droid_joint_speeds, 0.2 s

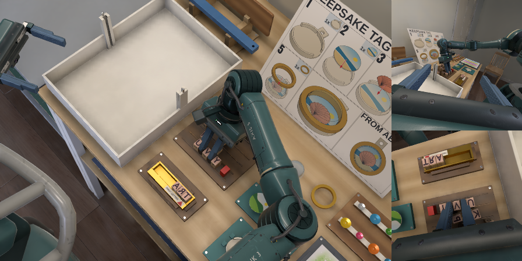R joints 65 34 -67 69 -89 102 -114, 485 -203 39, -37 23 -90, 54 84 -1, 20. L joints 41 38 -23 83 -50 83 -69, 491 149 244, -9 -99 -7, -100 9 -1, 110. Torso joints 385. Base. Camera 10 -278 1092, 44 10 -89, 26 -97 2

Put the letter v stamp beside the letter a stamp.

[-0.01, 0.00, 0.00, 0.00, -0.01, -0.02, -0.01, 0.82, 0.00, 0.00, 0.00, 0.00, 0.00, 0.00, 0.00, 0.00, 0.000, 0.000, 0.000, 0.00]
